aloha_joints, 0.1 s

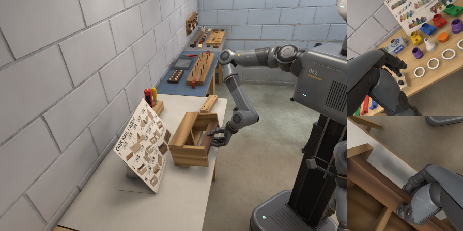R joints 50 75 -95 131 26 -85 -47, 438 -326 98, 62 -71 -33, -27 20 -94, 13, tips 17 30 123, 25 61 125, 6 60 125, -14 59 122. L joints 20 79 -34 137 38 -99 106, 483 319 230, 0 0 -100, -65 -76 0, 96, tips 16 10 123, 29 -102 125, 6 -104 124, -18 -104 121. Torso joints 773. Base. Camera 993 435 892, -35 -75 -57, -88 47 -8
[0.357, 1.374, -0.586, 2.383, 0.663, -1.722, 1.842, 1.00, 0.016, 0.010, 0.123, 0.029, -0.102, 0.125, 0.006, -0.104, 0.124, -0.018, -0.104, 0.121, 0.872, 1.302, -1.663, 2.287, 0.453, -1.477, -0.824, 0.14, 0.017, 0.030, 0.123, 0.025, 0.061, 0.125, 0.006, 0.060, 0.125, -0.014, 0.059, 0.122, 0.773, 0.000, 0.000, 0.000]

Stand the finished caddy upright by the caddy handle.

[0.351, 1.379, -0.582, 2.386, 0.664, -1.718, 1.843, 1.00, 0.017, 0.010, 0.122, 0.028, -0.103, 0.125, 0.006, -0.104, 0.124, -0.018, -0.104, 0.121, 0.922, 1.412, -1.576, 2.378, 0.679, -1.402, -0.918, 0.00, 0.024, 0.077, 0.096, 0.023, 0.033, 0.110, 0.006, 0.044, 0.117, -0.013, 0.047, 0.117, 0.773, 0.000, 0.000, 0.000]
